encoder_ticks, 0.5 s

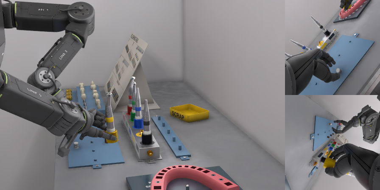R joints 48 88 -88 121 11 16 -22, 422 -260 108, 84 19 -50, -21 98 1, 26, tips 13 20 104, 20 58 106, 5 58 105, -8 36 47, -19 35 42. L joints 89 0 -129 124 32 -81 130, 331 -46 41, 0 1 -100, -98 22 0, 28, tips 12 -19 105, 18 -59 105, 3 -60 105, -11 -60 102, -23 -62 92. Torso joints 807. Base. Camera 329 -1433 514, 15 96 -25, 99 -16 -3
2589,3053,1049,3421,2169,2225,1796,26,13,20,104,20,58,106,5,58,105,-8,36,47,-19,35,42,3063,2051,578,3457,2417,1132,3526,28,12,-19,105,18,-59,105,3,-60,105,-11,-60,102,-23,-62,92,807,0,0,2048

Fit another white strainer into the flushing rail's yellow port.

2589,3053,1049,3421,2172,2225,1793,11,15,42,97,18,46,102,5,48,102,-8,36,46,-18,35,43,3033,2038,547,3424,2385,1145,3540,19,13,-24,104,18,-56,105,3,-58,105,-11,-57,102,-23,-59,92,808,0,0,2048
